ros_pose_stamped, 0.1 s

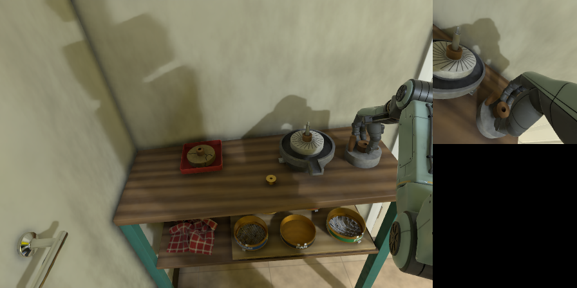R 285 -485 64, 0 0 -100, 62 -78 0, 44, tips 19 24 148, 31 87 150, 8 88 149, -13 48 79. Base. Camera 190 276 647, 55 -56 -62, -78 -61 -14
pose: {position: {x: 0.2853, y: -0.4850, z: 0.0643}, orientation: {x: -0.944, y: -0.330, z: 0.000, w: 0.002}}
gripper: {position: 0.0443}
thumb: {thumb_x: 0.0193, thumb_y: 0.0242, thumb_z: 0.1484}
index: {index_x: 0.0307, index_y: 0.0871, index_z: 0.1499}
middle: {middle_x: 0.0082, middle_y: 0.0881, middle_z: 0.1495}
ring: {ring_x: -0.0132, ring_y: 0.0483, ring_z: 0.0795}
base: {forward: 0.0000, left: 0.0000, turn_left: 0.000}

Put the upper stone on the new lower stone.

pose: {position: {x: 0.2854, y: -0.4850, z: 0.0579}, orientation: {x: -0.944, y: -0.330, z: 0.000, w: 0.001}}
gripper: {position: 0.0379}
thumb: {thumb_x: 0.0193, thumb_y: 0.0272, thumb_z: 0.1484}
index: {index_x: 0.0307, index_y: 0.0821, index_z: 0.1499}
middle: {middle_x: 0.0082, middle_y: 0.0841, middle_z: 0.1495}
ring: {ring_x: -0.0132, ring_y: 0.0483, ring_z: 0.0796}
base: {forward: 0.0001, left: 0.0000, turn_left: 0.000}
